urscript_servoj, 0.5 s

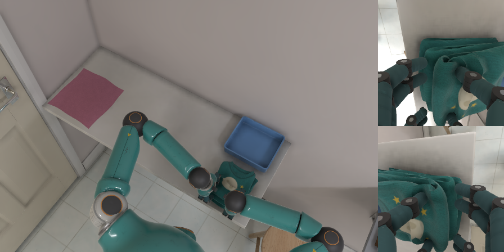R joints 100 52 -74 133 67 -88 -76, 405 -57 867, 31 8 -95, -95 1 -31, 36, tips 0 -27 146, 12 26 146, -12 26 147. L joints 101 50 -75 131 67 -86 -77, 407 46 867, 31 -9 -95, 95 0 31, 36, tips 0 27 145, 12 -26 146, -12 -26 146. Torso joints 413. Base. Camera -110 -183 2280, 43 28 -86, 56 -83 1
servoj([1.7408, 0.9001, -1.2868, 2.3178, 1.1632, -1.5346, -1.3338]) # right
rq_move(183) # right
set_thumb([0.000, -0.027, 0.146]) # right
set_index([0.012, 0.026, 0.146]) # right
set_middle([-0.012, 0.026, 0.147]) # right
servoj([1.7677, 0.8809, -1.3087, 2.2940, 1.1706, -1.5042, -1.3385]) # left
rq_move(182) # left
set_thumb([0.000, 0.027, 0.145]) # left
set_index([0.012, -0.026, 0.146]) # left
set_middle([-0.012, -0.026, 0.146]) # left
set_torso([0.413])
set_base([0.000, 0.000, 0.0000])

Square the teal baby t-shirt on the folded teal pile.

servoj([1.7537, 0.9054, -1.2526, 2.2398, 1.3401, -1.5086, -1.4138]) # right
servoj([1.7727, 0.8884, -1.2668, 2.2234, 1.3509, -1.4887, -1.4218]) # left
rq_move(183) # left
set_index([0.012, -0.027, 0.147]) # left
set_torso([0.415])
set_base([0.000, 0.000, 0.0001])
